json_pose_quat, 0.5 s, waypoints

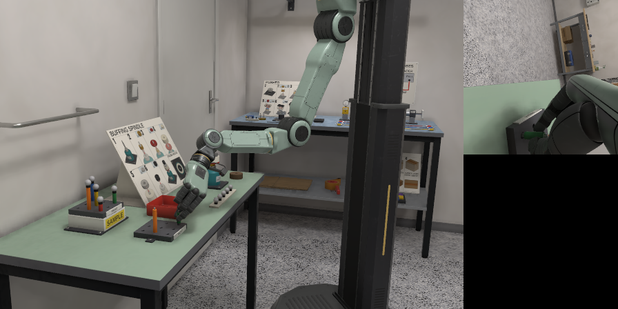R 677 269 50, 57 1 -82, -2 100 -1, 0, tips 20 42 148, 22 69 150, 8 53 78, -14 51 69. Base. Camera 831 1620 523, -22 -95 -21, -97 22 2
{"arm": {"position": [0.677, 0.269, 0.050], "rotation": [0.300, -0.010, 0.954, 0.000], "gripper": 0.000, "thumb": [0.020, 0.042, 0.148], "index": [0.022, 0.069, 0.150], "middle": [0.008, 0.053, 0.078], "ring": [-0.014, 0.051, 0.069]}, "base": [0.000, 0.000, 0.000]}

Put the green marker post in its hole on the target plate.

{"arm": {"position": [0.677, 0.268, 0.043], "gripper": 0.001, "thumb": [0.020, 0.041, 0.148], "index": [0.022, 0.070, 0.150], "middle": [0.008, 0.053, 0.079]}}
